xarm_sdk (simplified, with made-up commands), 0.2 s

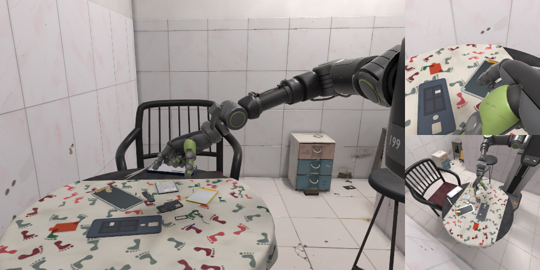R 523 -249 111, 28 63 -72, 89 -45 -5, 61, tips 16 -2 113, 17 100 109, 6 50 71, -12 46 64, -26 44 58. Camera 399 429 383, 6 -96 -26, -100 -6 -1
arm.set_servo_cartesian([522.8, -248.5, 110.8, -176.2, -43.5, 60.3])
arm.set_gripper_position(617)
arm.move_thumb(16.1, -1.9, 113.3)
arm.move_index(17.3, 100.0, 108.6)
arm.move_middle(6.3, 49.7, 70.6)
arm.move_ring(-12.2, 46.1, 63.5)
arm.move_little(-26.2, 43.5, 57.9)

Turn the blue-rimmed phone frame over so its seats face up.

arm.set_servo_cartesian([511.7, -292.4, 114.2, -176.5, -35.7, 54.0])
arm.move_thumb(16.1, -2.0, 113.3)
arm.move_index(18.1, 100.2, 108.6)
arm.move_middle(6.6, 49.5, 70.5)
arm.move_ring(-11.8, 46.7, 64.3)
arm.move_little(-26.2, 43.5, 57.8)
